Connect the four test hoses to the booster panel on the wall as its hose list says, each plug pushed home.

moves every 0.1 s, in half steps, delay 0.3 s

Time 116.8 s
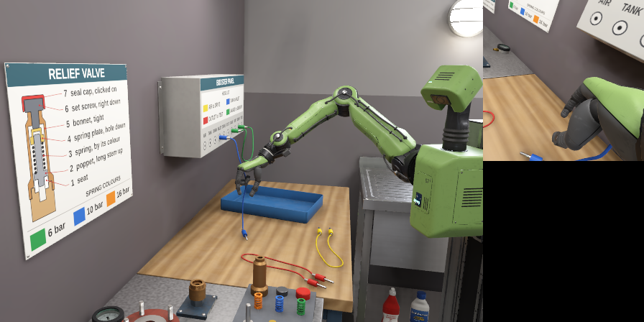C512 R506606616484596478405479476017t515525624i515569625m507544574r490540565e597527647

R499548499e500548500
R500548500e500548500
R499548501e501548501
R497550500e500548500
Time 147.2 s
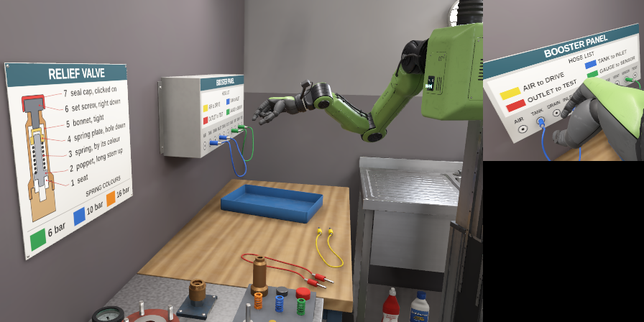C512 R517540614427559467445476580014t515527625i515568626m506543574r490540566e622551644

R514480481515464498500
R509478478515464495500
R501476474518464492500
R497476470518464489500
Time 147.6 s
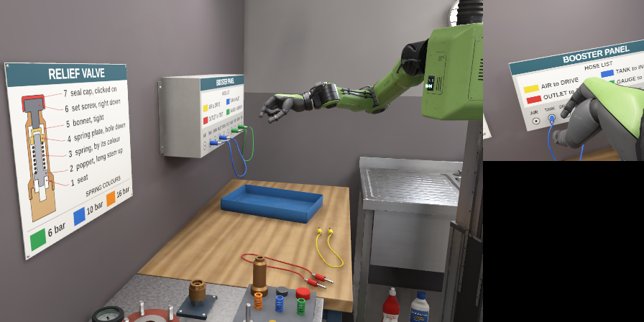C512 R523538611434561456428465560014t515527625i515568626m506543574r490540566e629527664

R494474468519466487500
R492474466518466486500
R491472465518468486500
R492472466518470486500
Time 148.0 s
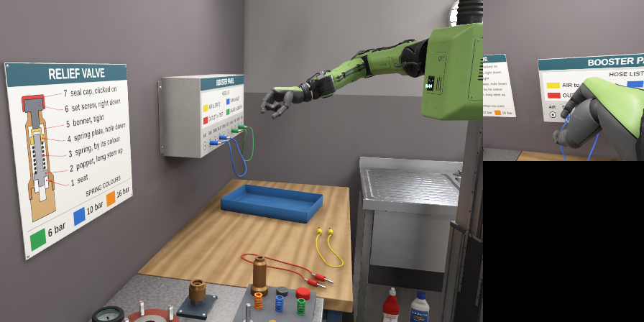C512 R524533605450570449413464535014t515527625i515568626m506543574r490540566e622494671

R494474471516474488500
R496478475512480489500
R498486485509486492500
R498492493
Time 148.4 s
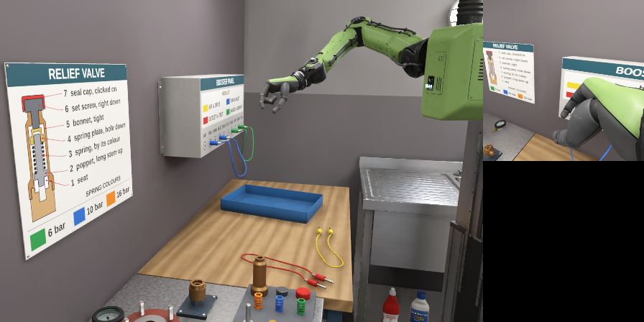C512 R523528599469581449405470511014t515527625i515568626m506543574r490540566e610465664

R500498500
hold
hold
hold
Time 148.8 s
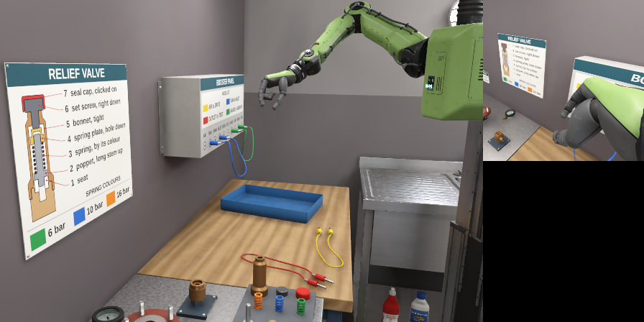C512 R523526596477585452403475501014t515527625i515568626m506543574r490540566e606453658

B500500501
B500500509
B500500525
R500500497 B500500543
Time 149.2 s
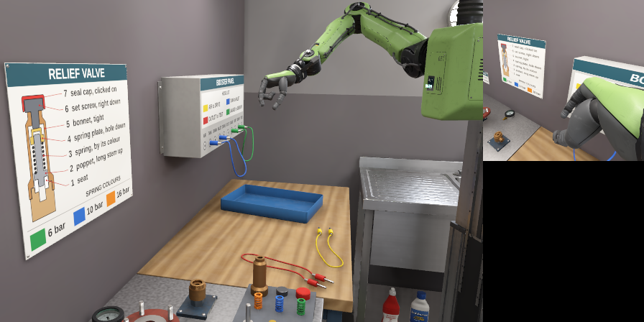C512 R523526596477584452403474501014t515527625i515568626m506543574r490540566e606453658

R498500496 B500500558
B500500567
B500500571
B500500569
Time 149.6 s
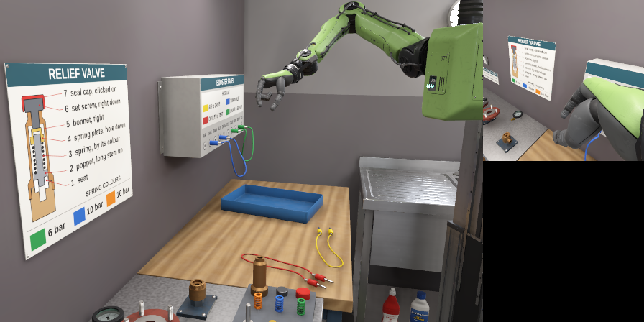C512 R520526585481584450404474493014t515527625i515568626m506543574r490540566e599453654

R503498500 B500500561
B500500549
B500500533
B500500516
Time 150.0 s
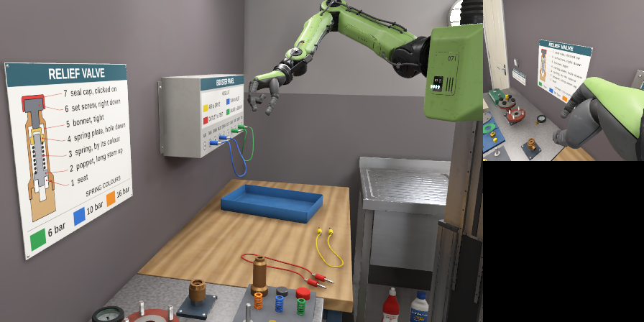C512 R515526555491585447407474474014t515527625i515568626m506543574r490540566e580453640

R500500503
hold
hold
hold
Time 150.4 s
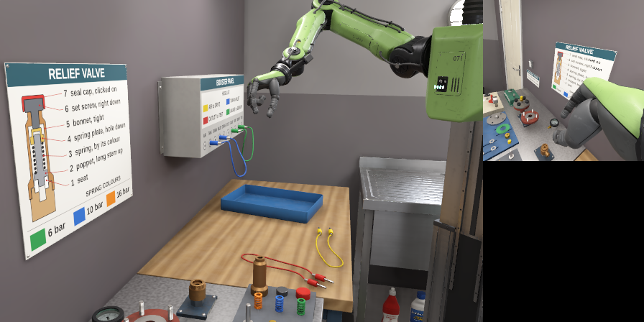C512 R515526543496585447409474466014t515527625i515568626m506543574r490540566e570453630

hold
hold
R500502500
R500508500e500508500
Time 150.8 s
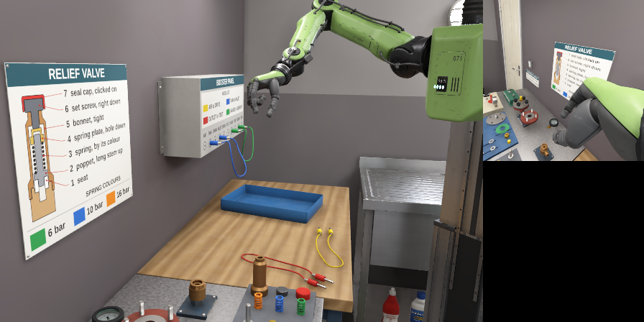C512 R515526544495584447409474467014t515527625i515568626m506543574r490540566e571453631

R500516500e500516500
R501522499e500524500
R500528497e500528500
R500536500e500536500
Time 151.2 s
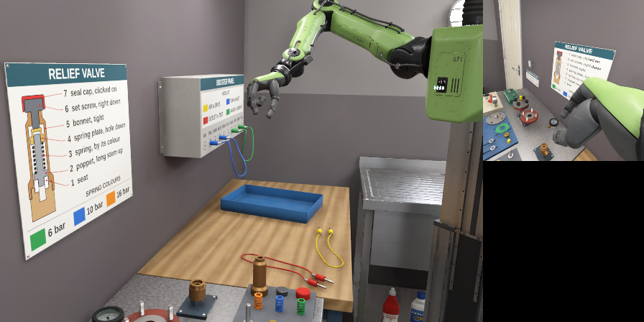C512 R515527544495584447409474467014t515527625i515568626m506543574r490540566e571454631

R500542500e499540499
R500548500e499544499
R501554499e499548499
R500556497e499550499
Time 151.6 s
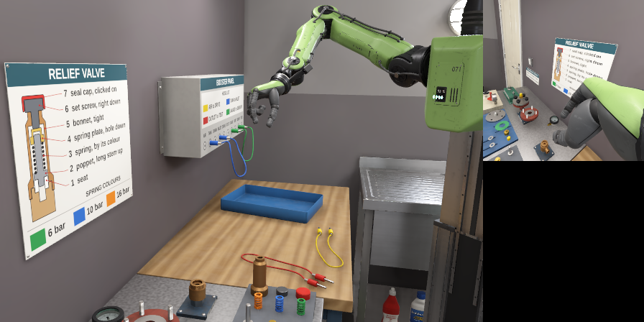C512 R515534544495585447409474467014t515527625i515568626m506543574r490540566e571460631

R500552497e500548500
R498548496e500546500
R498548496e500546500
R497548497e500546500
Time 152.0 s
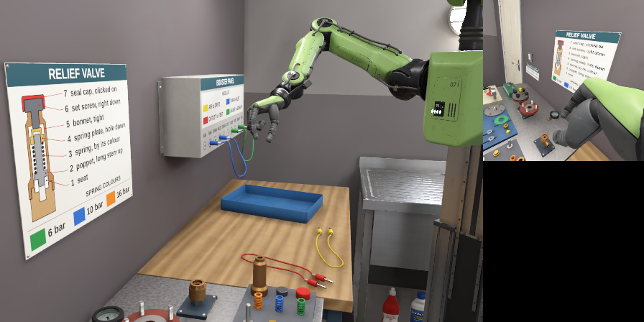C512 R515545544496585447409475467014t515527625i515568626m506543574r490540566e570470631

R498550496e500548500
R498550496e500548500
R500550497e500548500
R498548496e500548500
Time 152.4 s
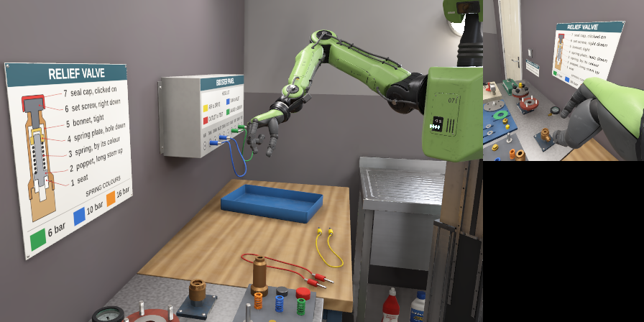C512 R515555544496585447409475467014t515527625i515568626m506543574r490540566e570480631

R498548496e500546500
R498550496e500546500
R498552496e500548500
R498548496e500546500
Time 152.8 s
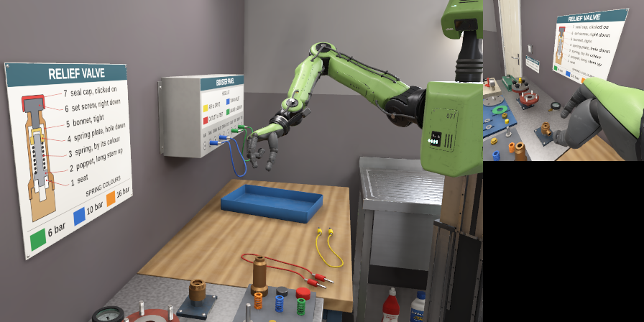C512 R515565544496585447409475467014t515527625i515568626m506543574r490540566e570490631

R498548496e500546500
R498548496e500546500
R500550497e500548500
R498550496e500548500
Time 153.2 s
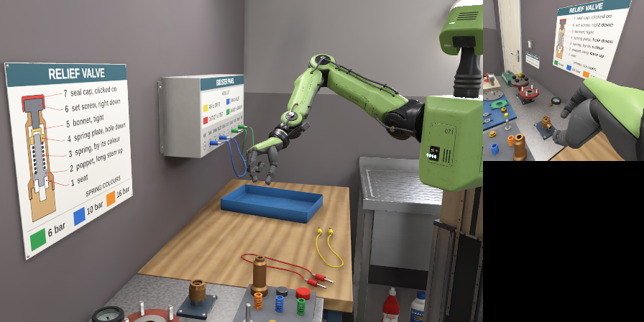C512 R515575544496585447409475467014t515527625i515568626m506543574r490540566e570500631

R498548496e500546500
R498548496e500546500
R498548496e500546500
R500552497e499548501
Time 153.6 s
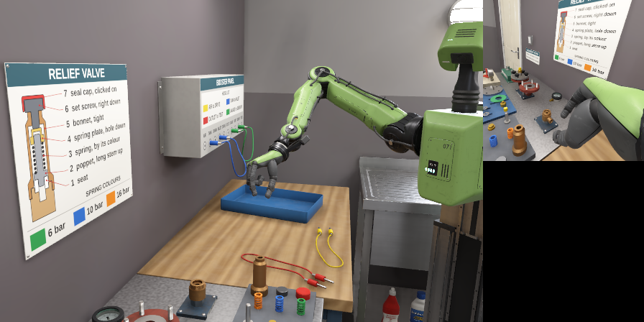C512 R515585544496585447409475467014t515527625i515568626m506543574r490540566e570510631

R499550499e500548500
R498548496e500548500
R498548496e500546500
R498550496e500546500
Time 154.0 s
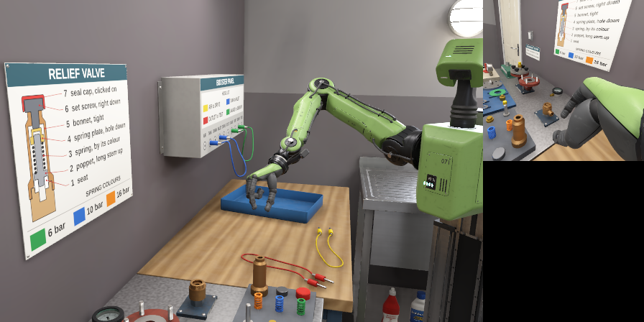C512 R515595544496585447409475467014t515527625i515568626m506543574r490540566e570520631

R500550497e500548500
R497550497e500548500
R498550496e500548500
R498548496e500546500
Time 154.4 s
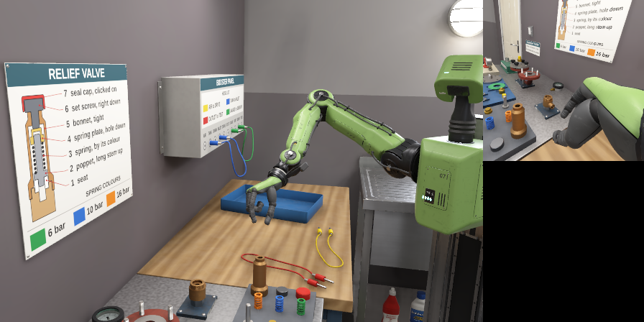C512 R515605544496585447409475467014t515527625i515568626m506543574r490540566e570530631

R498548496e500548500
R498548496e500546500
R500544497e500546500
R500538497e503542500
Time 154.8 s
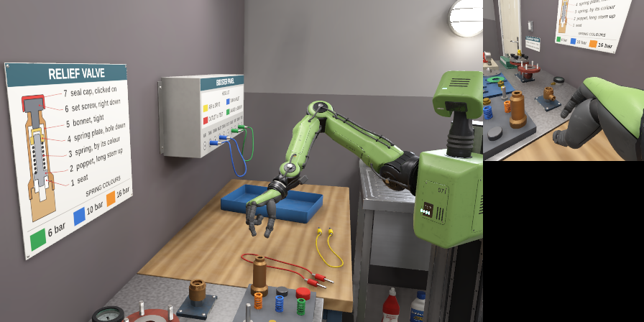C512 R515615544496585447409475467014t515527625i515568626m506543574r490540566e570540631

R500530497e503534500
R499522499e500524500
R500516500e500516500
hold
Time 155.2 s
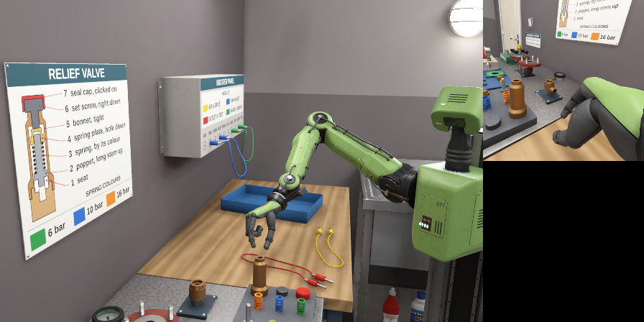C512 R515623543496584447409474467014t515527625i515568626m506543574r490540566e571549631

hold
hold
R514500491504492493500
R527498478506484487500
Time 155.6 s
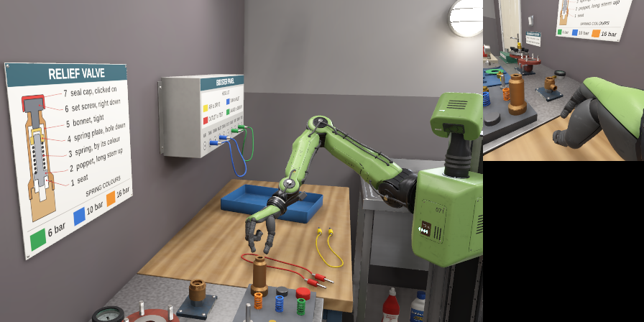C512 R515626543495584447409474467014t515527625i515568626m506543574r490540566e571553631

R539496471509480481500
R546498472511478478500
R551498478514476475500
R554504484514476475500
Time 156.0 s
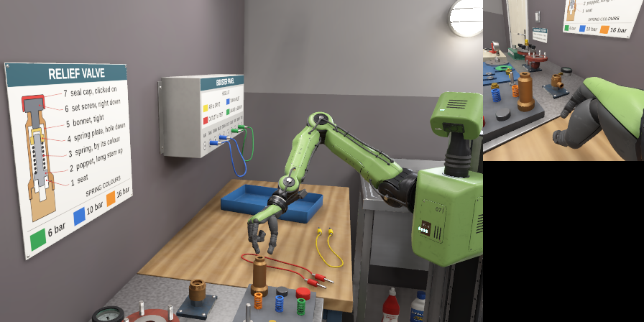C512 R519626541504586449411481460014t515527625i515568626m506543574r490540566e570549628

R556508488516478476500
R556512494517480475500
R557516499517480475500
R557522502517480475500
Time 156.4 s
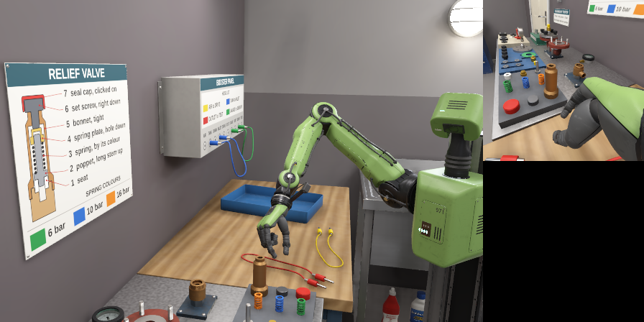C512 R530626537527588460417500445014t515527625i515568626m506543574r490540566e570540618

R556528506517480478500
R552530508517482478500
R543526509516486482500
R533524508512490487500
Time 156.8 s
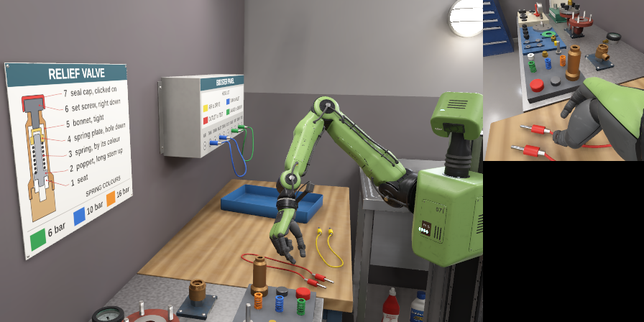C512 R543630537547585476427521435014t515527625i515568626m506543574r490540566e569534609

R519514506507494493500
hold
hold
R500500500
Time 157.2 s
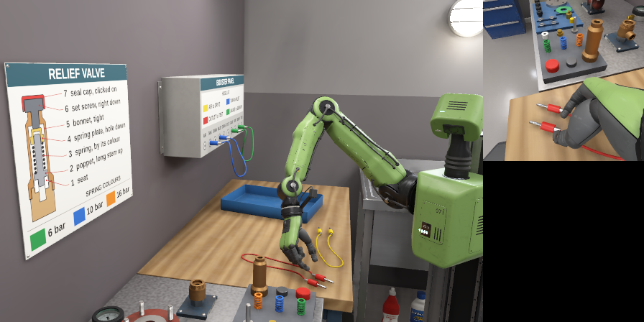C512 R552635539558581489437536431014t515527625i515568626m506543574r490540566e567534602

hold
R501506501493502502500
R503512503486502504500
R506518505481502507500
R506520505475502510500
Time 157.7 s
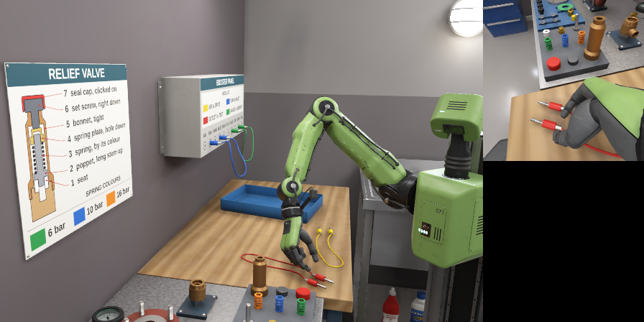C512 R552635539558580489438536431014t515527625i515568626m506543574r490540566e567534601

R506522502474502512500
R507522501474502514500
R507518501480502517500
R506512500484500515500
